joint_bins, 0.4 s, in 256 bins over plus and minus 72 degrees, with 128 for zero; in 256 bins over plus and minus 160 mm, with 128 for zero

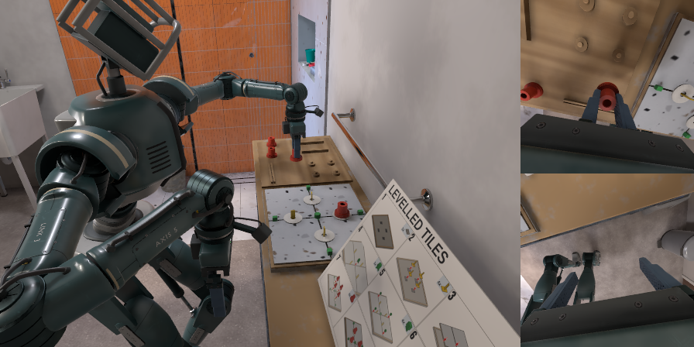R joints 64 75 -59 134 90 -99 48, 319 -286 129, -1 0 -100, 16 -99 0, 110. L joints 76 74 -75 106 86 -92 45, 418 384 103, 1 0 -100, 23 -97 0, 25. Torso joints 367. Base. Camera 494 -786 635, -16 87 -46, 99 15 -5

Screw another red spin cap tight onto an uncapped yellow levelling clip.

128 128 128 128 128 128 128 255 128 105 129 128 124 123 179 39 128 128 128 128
